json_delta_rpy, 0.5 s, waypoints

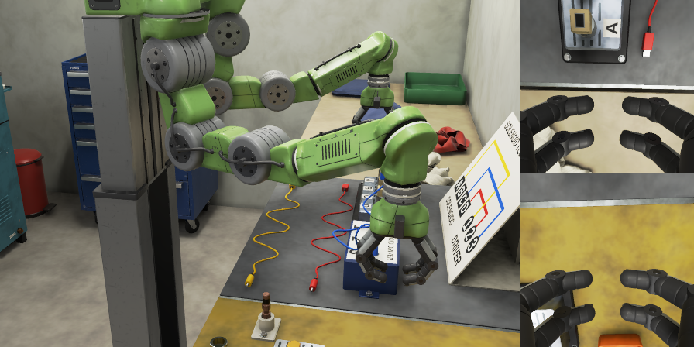R 528 -443 141, 0 0 -100, 100 -3 0, 24, tips 19 -20 130, 18 20 130, -18 20 130, -18 -20 130. L 478 331 141, 0 0 -100, -100 3 0, 24, tips 18 20 131, 18 -20 131, -18 -20 131, -18 20 131. Base. Camera 484 -1344 682, -19 91 -37, 98 20 -1

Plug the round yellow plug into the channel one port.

{"right": {"position": {"x": -0.8, "y": -0.3, "z": 0.5}, "rotation": {"roll": 0.0, "pitch": -0.1, "yaw": 0.0}, "thumb": {"thumb_x": 0.0, "thumb_y": -0.1, "thumb_z": 0.0}, "index": {"index_x": 0.0, "index_y": 0.2, "index_z": 0.1}, "middle": {"middle_x": 0.0, "middle_y": -0.2, "middle_z": -0.2}, "ring": {"ring_x": 0.0, "ring_y": -0.2, "ring_z": 0.1}}, "left": {"position": {"x": -0.8, "y": 0.1, "z": 0.6}, "thumb": {"thumb_x": 0.0, "thumb_y": 0.4, "thumb_z": -0.6}, "index": {"index_x": 0.0, "index_y": 0.1, "index_z": 0.0}, "middle": {"middle_x": 0.0, "middle_y": -0.6, "middle_z": 0.1}, "ring": {"ring_x": 0.0, "ring_y": 0.0, "ring_z": 0.1}}, "base": {"forward": -79.0, "left": 1.3, "turn_left": -0.5}}
